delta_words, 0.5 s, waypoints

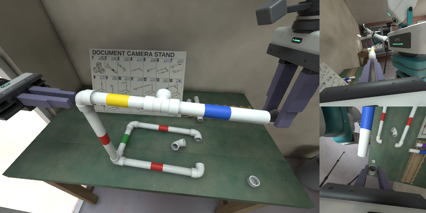R 258 208 188, 12 98 -17, 10 16 98, 34. L -214 195 225, 99 0 -16, -16 0 -99, 12. Base. Head -10 44. Camera 537, 0 69 72, 100 0 0

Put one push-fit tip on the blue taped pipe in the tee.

R left 28 up 28 near 32 tipaway 6 cw 2 tipright 17 close 34 L right 0 B500500500
